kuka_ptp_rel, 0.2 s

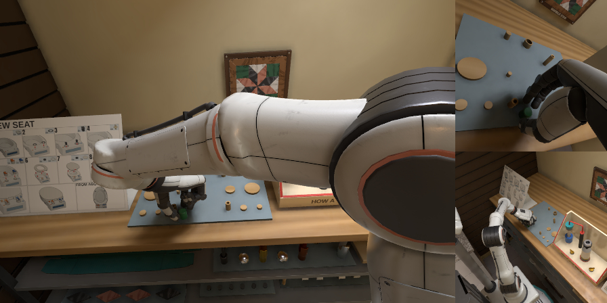R joints -58 10 105 -63 82 80, 448 365 44, 0 0 -100, 87 -50 0, 31, tips 21 41 177, 34 92 178, 9 93 178, -14 57 94, -30 56 84. Torso joints 357. Base. Camera -14 215 531, 84 1 -54, -2 -100 -5

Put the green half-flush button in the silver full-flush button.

PTP_REL {A1 0.00, A2 0.23, A3 0.34, A4 0.06, A5 -0.56, A6 0.61}
